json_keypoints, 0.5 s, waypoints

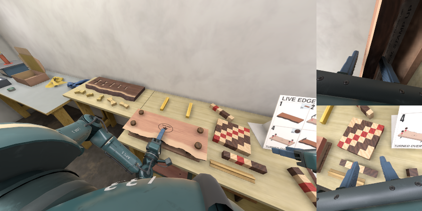R 473 -351 169, 57 28 -77, 44 -90 0, 50. L 429 136 66, 100 -3 0, 0 0 -100, 50. Base. Camera 107 32 575, 70 28 -66, 38 -93 0
{"right": {"points": [403.9, -384.5, 261.0, 457.5, -319.7, 168.6, 488.0, -382.3, 168.7]}, "left": {"points": [309.5, 139.1, 65.6, 429.5, 135.5, 30.8, 429.3, 135.6, 101.1]}, "base": [0.0, 0.0, 0.000]}

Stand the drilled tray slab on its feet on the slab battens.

{"right": {"points": [403.8, -384.5, 260.6, 457.4, -319.7, 168.2, 487.9, -382.3, 168.2]}, "left": {"points": [308.8, 138.9, 65.7, 428.7, 135.3, 56.0, 428.7, 135.4, 76.0]}, "base": [0.0, -0.2, 0.000]}
